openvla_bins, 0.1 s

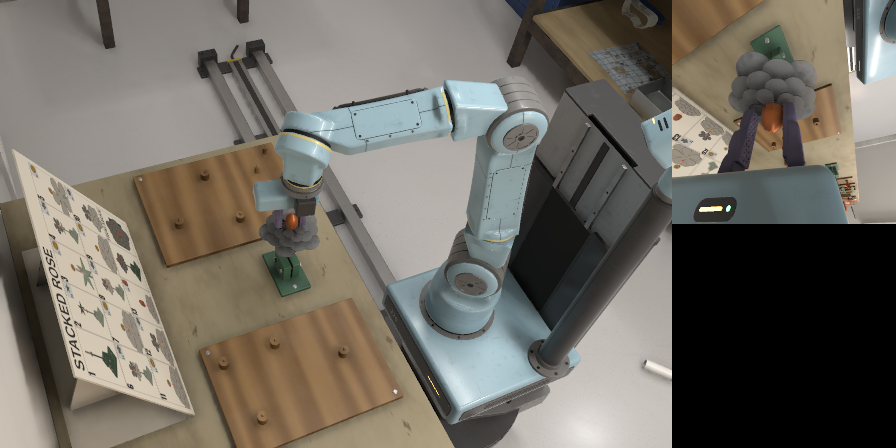R -65 -10 1280, -10 61 79, 97 -10 21, 29. Camera 1166, 11 -60 -79

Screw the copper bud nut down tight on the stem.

128 128 128 129 127 126 104
